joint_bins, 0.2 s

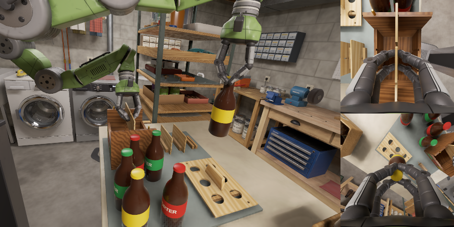R joints -7 75 27 12 118 150 -23, 693 -118 373, 0 0 -100, -86 52 0, 0, tips 20 -4 146, 18 7 146, -18 5 145, -18 -7 145. L joints -2 -39 73 86 81 -142 81, 415 85 160, 12 -41 -90, -97 -23 -3, 0, tips 18 5 146, 18 -8 146, -18 -7 146, -18 6 145. Torso joints 828. Base. Camera 463 -568 431, 16 93 -34, 99 -13 11

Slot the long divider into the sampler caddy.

128 128 128 128 128 128 128 0 128 128 128 128 128 128 128 128 128 128 128 128 127 137 99 132 106 153 104 0 128 128 128 128 128 128 128 128 128 128 128 128 128 128 128 128
